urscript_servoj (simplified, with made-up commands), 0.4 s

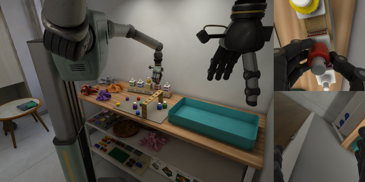R joints -26 141 25 98 -69 42 40, 516 -383 511, 0 0 -100, 0 100 0, 126, tips 0 -75 145, 23 74 147, 0 74 147, -23 74 147. L joints 82 69 -116 61 -59 13 -45, 456 641 139, -1 0 -100, 67 74 -1, 31, tips 0 24 146, 23 -18 146, 0 -25 147, -23 -18 146. Torso joints 925. Base. Camera 289 -753 670, -2 91 -41, 100 0 -5
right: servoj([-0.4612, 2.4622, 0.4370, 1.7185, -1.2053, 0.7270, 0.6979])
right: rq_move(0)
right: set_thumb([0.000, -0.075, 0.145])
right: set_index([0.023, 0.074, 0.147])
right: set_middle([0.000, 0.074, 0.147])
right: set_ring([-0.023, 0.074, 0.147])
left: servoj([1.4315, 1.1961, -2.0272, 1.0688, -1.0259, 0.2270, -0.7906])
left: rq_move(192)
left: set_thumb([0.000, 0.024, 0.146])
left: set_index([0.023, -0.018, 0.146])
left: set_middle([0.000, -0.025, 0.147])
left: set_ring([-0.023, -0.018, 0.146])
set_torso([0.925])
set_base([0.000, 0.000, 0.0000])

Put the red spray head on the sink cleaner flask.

left: servoj([1.5111, 1.1849, -2.1652, 1.0929, -0.9687, 0.2631, -1.6222])
left: rq_move(222)
left: set_thumb([0.000, 0.022, 0.144])
left: set_index([0.023, -0.020, 0.146])
left: set_middle([0.000, -0.018, 0.145])
left: set_ring([-0.023, -0.019, 0.146])
set_base([0.000, 0.000, -0.0003])
